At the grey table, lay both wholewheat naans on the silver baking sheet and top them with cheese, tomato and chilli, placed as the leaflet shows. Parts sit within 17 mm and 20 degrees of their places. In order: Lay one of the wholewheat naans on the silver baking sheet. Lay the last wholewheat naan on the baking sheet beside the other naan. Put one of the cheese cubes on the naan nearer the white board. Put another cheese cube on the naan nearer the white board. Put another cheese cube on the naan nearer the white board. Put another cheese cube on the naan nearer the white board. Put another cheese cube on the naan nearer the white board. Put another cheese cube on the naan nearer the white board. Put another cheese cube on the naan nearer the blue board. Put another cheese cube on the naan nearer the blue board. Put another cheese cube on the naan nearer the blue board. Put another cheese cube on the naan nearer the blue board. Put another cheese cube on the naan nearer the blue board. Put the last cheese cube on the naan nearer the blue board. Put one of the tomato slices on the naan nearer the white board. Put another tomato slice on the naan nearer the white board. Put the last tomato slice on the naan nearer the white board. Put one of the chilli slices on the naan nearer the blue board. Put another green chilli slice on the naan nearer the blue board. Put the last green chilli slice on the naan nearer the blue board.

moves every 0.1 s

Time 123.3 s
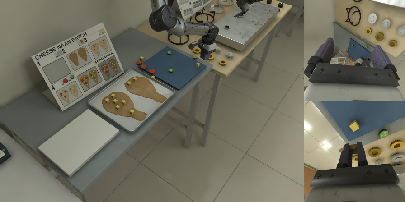C547 R579752575500600500446500584016e515669539 L615696618446571545554571454094e681640664

hold
R490500495
R477500489500498500500
R460501481500496500500
R449501475500495500500
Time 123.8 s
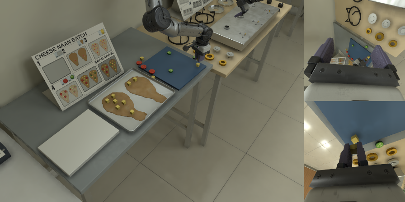C547 R568752569500600500443500582016e508668535 L615696618446571545554571454094e681640664

R442501472500495500500e451483475
R438501470500494500500
R438500470500494500500
R438500471501494500500
R438501471500494500500
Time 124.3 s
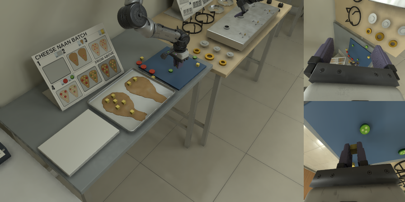C547 R536752554500600500435500576016e481658524 L615696618446571545554571454094e681640664

R438501470500494500500e454473490
R438501471500494500500
R438500470500494500500
R437501470500494501500
R438501470500494501500
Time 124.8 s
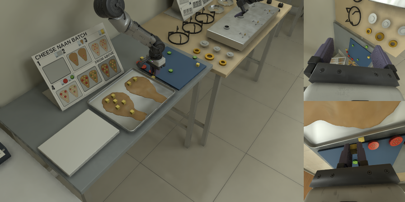C547 R504753539500600500427500568016e458644522 L615696618446571545554571454094e681640664

R441501471500494500500e463478507
R446504474500494500500
R459514481500496500500
R475523487e498508507
R489525495e502516509
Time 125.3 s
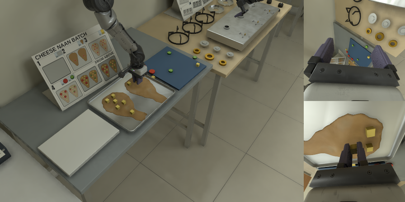C547 R483759529500600500422500563016e447639524 L615696618446571545554571454094e681640664

R496519499500500500510
R500510500499500500506
R501503499
R500501500
hold
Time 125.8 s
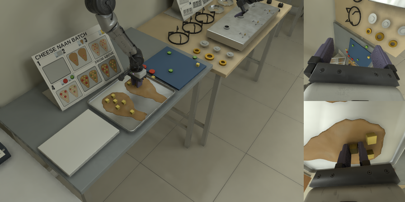C547 R483763529500600500422500563022e448643526 L615696618446571545554571454094e681640664

hold
hold
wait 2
R500489500
R502477501500501500517
R511470505500505500500
